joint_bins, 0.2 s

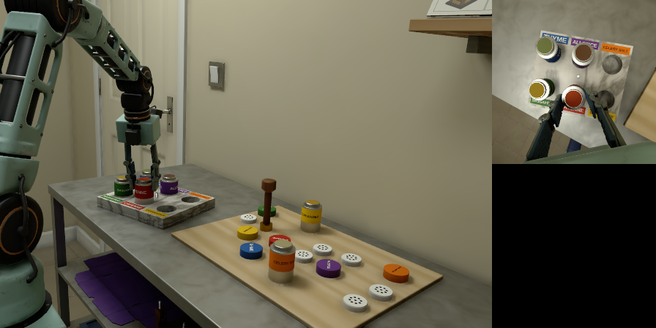R joints -31 17 8 102 -2 49 -4, 440 319 90, 15 14 -98, 69 -73 0, 48. Torso joints 236. Base. Camera -78 -723 450, 62 74 -25, 77 -63 5

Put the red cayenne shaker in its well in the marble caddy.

128 131 128 131 127 122 129 63 128 128 128 128
